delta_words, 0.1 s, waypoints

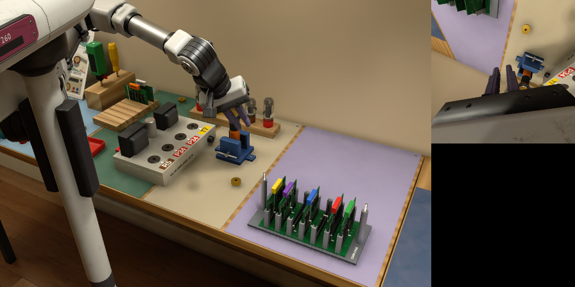R 42 574 957, 43 88 19, -90 42 10, 15. Base. Camera 751, -2 55 83, 100 4 0

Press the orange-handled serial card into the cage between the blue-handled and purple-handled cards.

R left 48 up 1 away 54 tipnear 1 ccw 10 B499500500
